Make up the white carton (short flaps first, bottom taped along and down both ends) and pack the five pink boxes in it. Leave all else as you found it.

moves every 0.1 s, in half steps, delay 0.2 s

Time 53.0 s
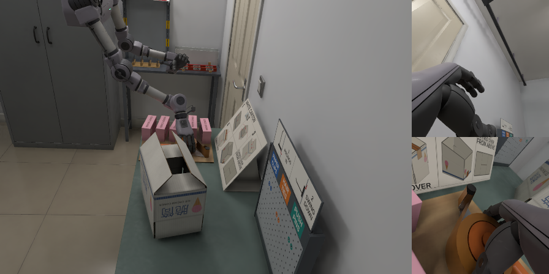C532 R496728593500600500541500409096t515481620i526609622m505605626r484603621l461599604e411647625 L474663704505499400450587497060t514491624i524416625m505415625r486415622l464415610e390652753

Rt502542502i498469507m500477500r500496500l501498502
Rt503541502i498468507m500476500r500495500l501497502
Ri497465507r500492501
Ri497465509
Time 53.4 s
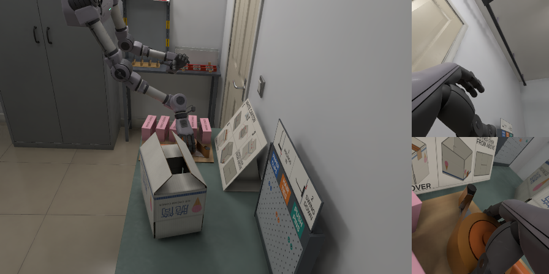C532 R496728593500600500541500409096t514489622i527613621m505607625r484602621l461599605e411648625 L474663704505499400450587497060t514491624i524416625m505415625r486415622l464415610e390652753

R499502503
R499482503
R499452503
R502414499t499537500i496459510m500473500r501493502
R504386499
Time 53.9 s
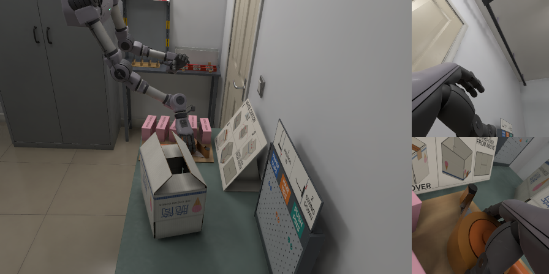C532 R495727593500600500541500409096t517490623i527619618m505609625r484603621l462596606e410648625 L474663704505499400450587497060t514491624i524416625m505415625r486415622l464415610e390652753

R505382514507504500500
R507388536520508501500t498535500i497460510m500472500
R512414564536512503500
R517442585547516502500
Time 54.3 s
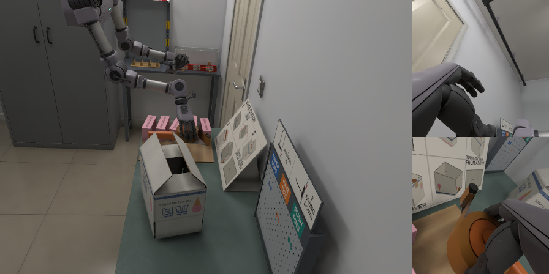C532 R496706594501600502540502408096t517491623i527616619m505609625r484604621l462596606e404650626 L474663704505499400450587497060t514491624i524416625m505415625r486415622l464415610e390652753

R518462599555520504500t497534500i496452510r501493502
R520470605559520506500
R521472606559518509500t496533500i496453510
R520472605557516510500i496457510
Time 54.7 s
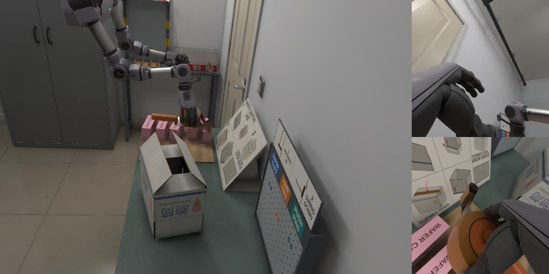C532 R498693612502594533529531410096t517491623i527619618m505610625r484604621l462596606e409648631 L474663704505499400450587497060t514491624i524416625m505415625r486415622l464415610e390652753

R518472609558516511500
R519470610559514516500
R519470610558512518500i496455510m500470500r501493502
R522468611558510518500
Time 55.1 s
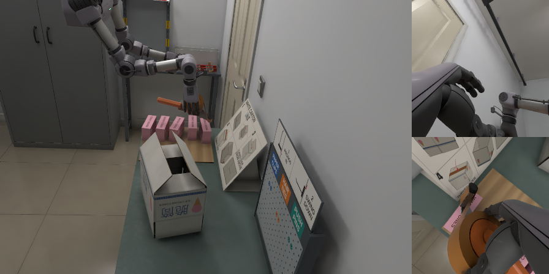C532 R502687637503572569515568429096t515492623i527617619m505610625r484605622l462596606e415645633 L474663704505499400450587497060t514491624i524416625m505415625r486415622l464415610e390652753

R521472616559508520500
R521476616558504521500
R519480617556502522500
R519482617555500524500i496453510r501493502
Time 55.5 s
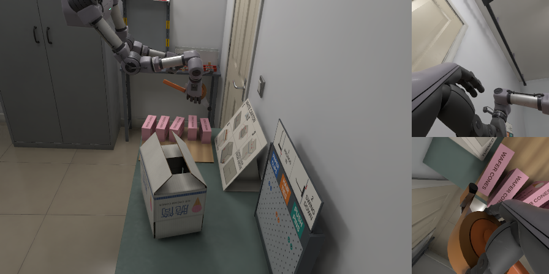C532 R506680662502537593500593463096t515492623i527618619m505610625r484605622l462596606e422640635 L474663704505499400450587497060t514491624i524416625m505415625r486415622l464415610e390652753

R514486582538500518500
R508492533
hold
hold
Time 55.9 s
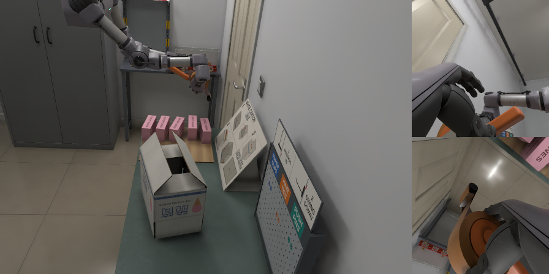C532 R509676684499501600486599498096t515492623i527618619m505610625r484605622l462596606e431633637 L474663704505499400450587497060t514491624i524416625m505415625r486415622l464415610e390652753

Rt499533500i495452510r502493502
hold
hold
R503498501i495451510r502494502
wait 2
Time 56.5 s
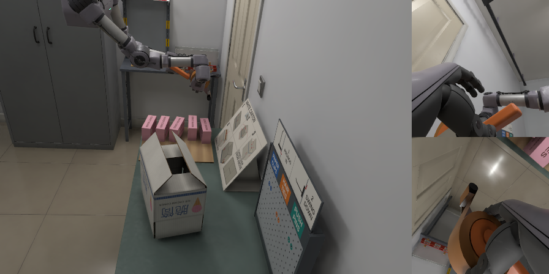C532 R509675685499501600485599499096t515492623i527618619m505610625r484606622l462596606e431632637 L474663704505499400450587497060t514491624i524416625m505415625r486415622l464415610e390652753

hold
L505502461500504500500
L507504421501506497500
Rt500533500m500470501r502494501 L508504401501508497500
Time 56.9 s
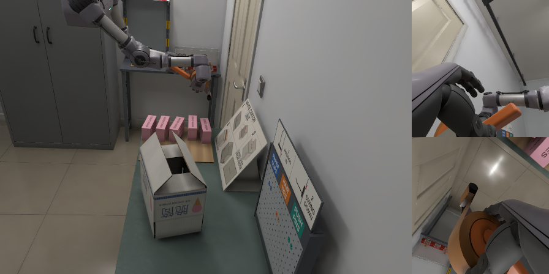C532 R510675685499501600485599499096t515492623i527618619m505610625r484606622l462596606e432632637 L474663704505499400450587497060t514491624i524416625m505415625r486415622l464415610e390652753

L507506406502508499500
L506504419500506500500
Rr502494502 L504502427500504500500
Rr502493502 L501502441
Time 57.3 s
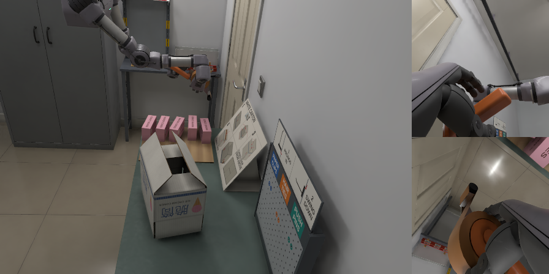C532 R510675685499501600485599499096t515492623i527618619m505610625r484605622l462596606e432632637 L475664685499499400451587500060t514491624i524416625m505415625r486415622l464415610e394653740

Rr502493502 L501500456
Rr502494501 L500500476
Rr502494501
R501498502501500502500m500469501r502494501
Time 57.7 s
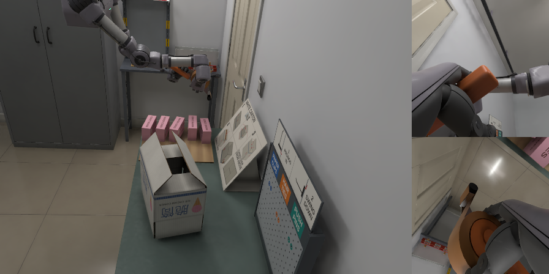C532 R510675685499501600485599499096t515492623i527618619m505610625r484605622l462596606e432632637 L475664672497499400451587501060t514491624i524416625m505415625r486415622l464415610e396652731

Rr502493502
Rr502493502
Rr502493502 L500500500500502500500i499507500m500507500r501507500l501504500
Rr502493502 Li499511501m500511501r501513501l503516501
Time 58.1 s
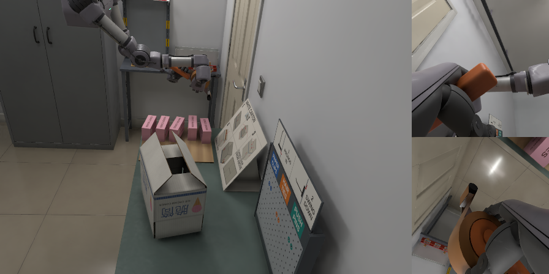C532 R510675685499500600485599500096t515492623i527618618m505610625r484605621l462596606e432632637 L475664671498500400451587501060t514491624i524416625m505415625r486415622l464415610e396652730

Rt499533500r502493502 Li498519497m500517496r502518497l504517501
Rr502493502 Li498519496m500518494r502518496l503516500
Rr502494502 Li498518495m500518493r501518494l503516498
Rr502494502 Li499517493m500516492r501517493l503516497
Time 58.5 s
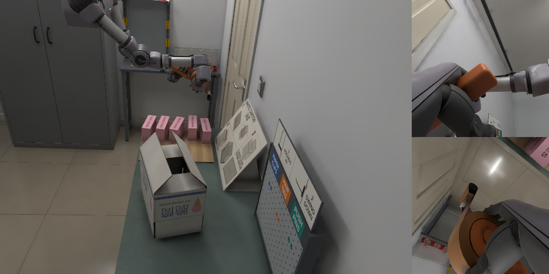C532 R510675685499500600485599500096t515492623i527618619m505610625r484605622l462596606e432632637 L475664671497500400451587501045t514491624i522432624m505430624r487431621l467431611e396652730

Rr502494502 Li499517492m500515491r501516492l503516496
Rr502494502 Li499516491m500514490r501515490l503515494
Rr502494501 Li499515489m500513488r501514489l503514493
Rr502494501 Li499512490m500512488r501513488l503514492
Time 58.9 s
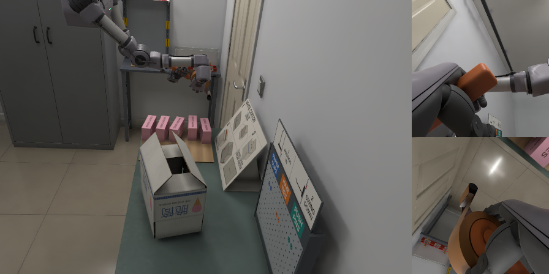C532 R510675685499500600485599500096t515492623i527618619m505610625r484606622l462596606e432632637 L475664671497500400451587501024t514491624i521454616m505450613r489452612l471450607e396652730

Rr502494501 Li499508491m500511487r501511488l502513491
Rr502493502 Li500505493m500509487r501510487l502511491
Ri495452510r502493502 Li500503494m500508486r501509486l501507492
Rr503493502 Li500502494m500505487r500507486l501507491
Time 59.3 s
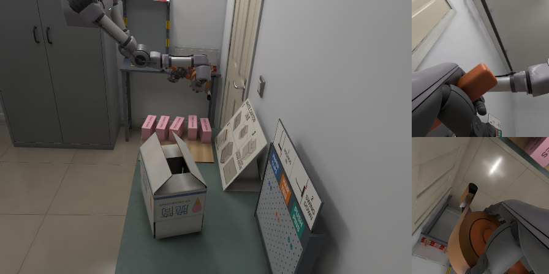C532 R510675685499500600485599500096t515492623i527618618m505610625r484606621l462596606e432632637 L475664671497500400451587501009t514491624i520468603m505466598r490468597l475468597e396652730

Rr503493502 Li500501495m500502490r500504489l501507491
Rm500468501r503494502 Li500500496m500499494r500500494l500500496
Rr503494502 Li500500495m500499494r500499494l500501495
Rr503494502 Lt501499500i500500495m500498494r500499494
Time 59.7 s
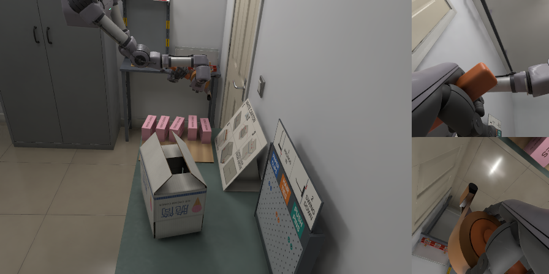C532 R510675685499500600485599500096t515492623i527618619m505610625r484606622l462596606e432632637 L475664671497500400451587501005t514491624i520471596m505472582r490476580l476474588e396652730

Rr503494502 Li500500494m500499493r500499494
Rr503494501 Lt500499500i500500494m500499492r500499494l500501498
Rr503494501 Li500500494m500500491r500498494l500501497
Rr503494501 Li500499495m500500491r500499493
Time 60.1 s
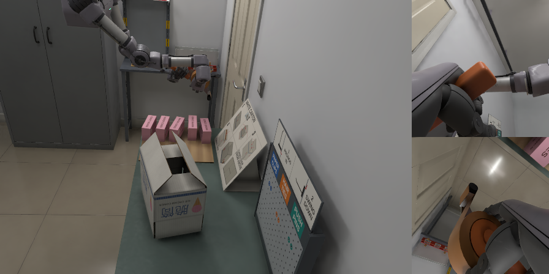C532 R510675685499500600485599500096t515492623i527618619m505610625r484606622l462596606e432632637 L475664671497500400452587501005t515490624i520471589m505470579r490475575l476474584e396652730

Rr503494502
Rr503493502
Rr503493502
Rr503494502 Li500499495l500501498
Rr503494502
Rr503494502 Li500499495l500500497
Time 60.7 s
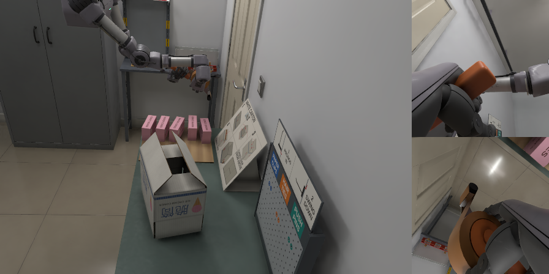C532 R510675685500500600485599500096t515492623i527618619m505610625r484606622l462596606e432632637 L475664671497500400452587501005t515490624i520470583m505470578r490475574l476474582e396652730

Rt500517502i497477509m500484502r501497501 Li500498495
Rt501500500i500500501m500499500r500499500 Li500498495l500500497
Rt500499500i500499500m500501500r500500499
Ri500497501m500501499r500501500l500501500
Rt500501500i500497501r500501499l500502499
Rt500502501i500499500m500501499r500502499
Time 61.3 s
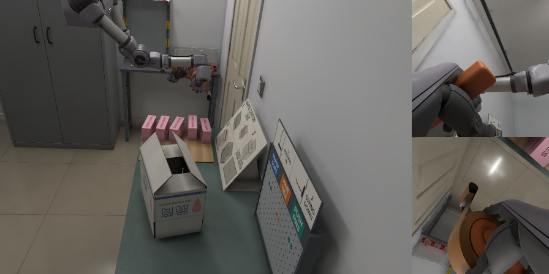C532 R510675685500500600484599500096t515489623i528623616m505612625r484606621l462596606e432632637 L475664671497500400452587501006t515490624i520467578m505470578r490475574l476474579e396652730

Rt501500500i500501498m500504497r500505497l499505497
Rt501493498i500501497m500506495r499508495l498508495
Rt501489495i500501495m500507494r499509494l497513492
Rt501486493i500502491m500508493r499511493l497516489
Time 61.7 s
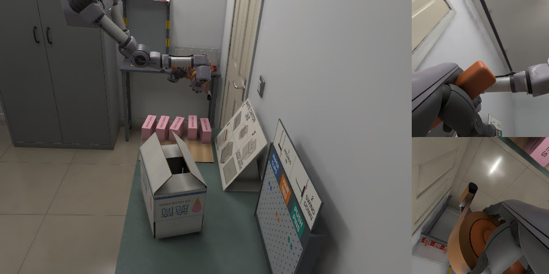C532 R510675685499500600484599500096t514486622i528624615m505614622r483610619l461598606e432632637 L475664671497500400452588501006t515490624i520467578m505470578r490475574l476474579e396652730

Rt500488494i501508488m500510491r499512492l497512492
Rt500492492i501508493m500511489r499511492l498510491
Rt500494494i500504500m500506495r499506495
Ri500499504m500501499r500501498l499505495
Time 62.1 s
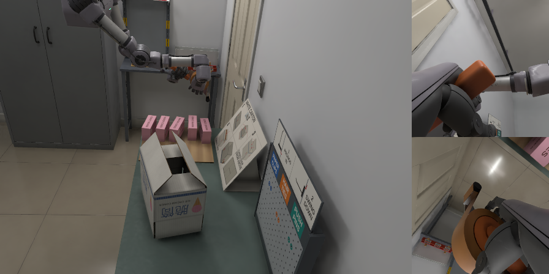C532 R510675685499500600484599500096t515474617i528626607m505623615r482622612l458612596e432632637 L475665671497499400450587501006t515490624i520467578m505470577r490475573l476474578e396652730

R500502486t500500499i500497504m500497503r500498501
R500500464i500496503m500497503r500498502
R501500441i500497503m500497503
R501500430i500497503
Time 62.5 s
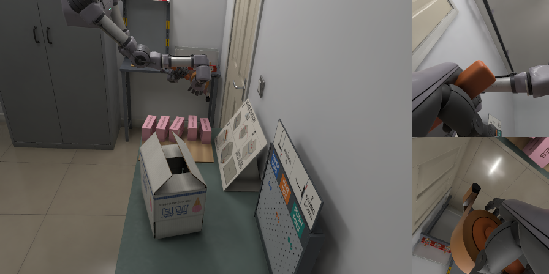C532 R510675683499500600484599500096t515468611i529629608m505628611r482626608l457618590e432632636 L475664671497499400450587501006t515490624i520467578m505470577r490475573l476474578e396652730

R502500417i500497502
R502500410i500498502
R502498424i500499501
R501498463
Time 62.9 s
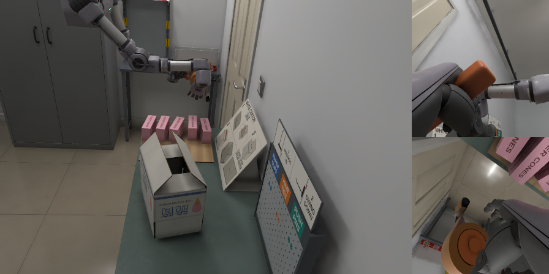C532 R510675667500500600484599500096t515468610i528625611m505625613r482625609l457619590e432633627 L475664671497499400450587501006t515490624i520467578m505470577r490475573l476474578e396652730

hold
hold
hold
Rt505503502i500501499
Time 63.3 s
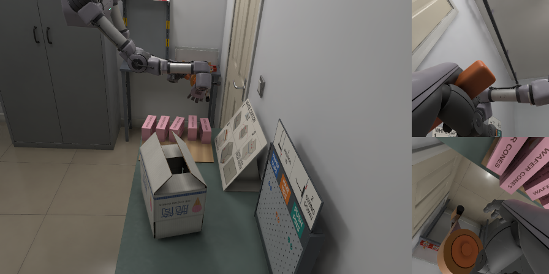C532 R510675660499500600484599500096t515468610i528625612m505625613r482625609l457619590e433633621 L475664671497499400450587501006t515490624i520467578m505470577r490475573l476474578e396652730

Rt530522509i501506496m500504500r500501499
Rt558557502i501512492m500513498r500505498l500501499
R500500500t559591482i502514489m500523492r499514493l500502498
Rt523606460i501510491m500521491r499514492l499503496
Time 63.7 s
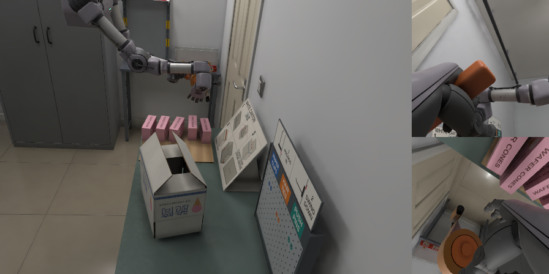C532 R510675660499500600484599500096t524473614i528626610m505626613r482626609l457619590e433633621 L475664671497499400450587501006t515490624i520467578m505470577r490475573l476474578e396652730

Rt490582461i501507493m500512494r499513491
Rt477545478m500503498
Rm500502498
Rt491506498
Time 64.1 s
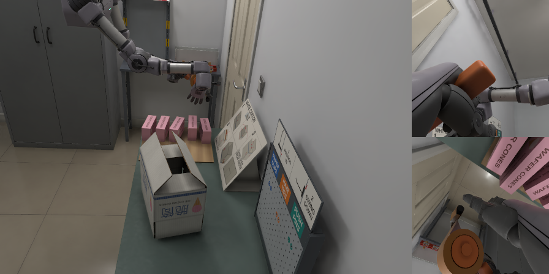C532 R510675660499500600484599500040t572592579i530642598m505652604r480643599l456621586e432633621 L475664671497499400450587501006t515490624i520467578m505470577r490475573l476474578e396652730

R499500498501492487500t492505498 L499488506503498498500
R494496494505476465500 L493470514504494502500
R488494493509466448500 L486456522505492504500
R487494492510462443500 L484450526505492504500
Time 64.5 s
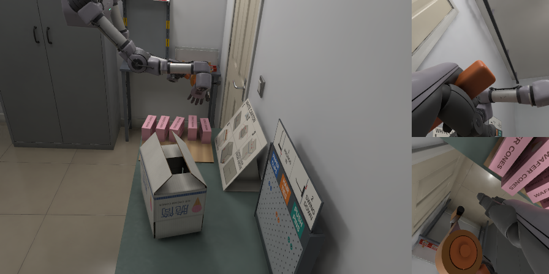C532 R509675660495500600491600500031t558603575i530643597m505653602r480645597l456622586e432633621 L475663672498499400449586501006t515490624i520467578m505470577r490475573l476474578e395653730

R488492493508462444500 L486450526505492504500
R490490492508462444500t501500500 L488450525504494502500
R488490493508460444500 L487450523504494502500
R488490493508460444500 L487450523504494502500
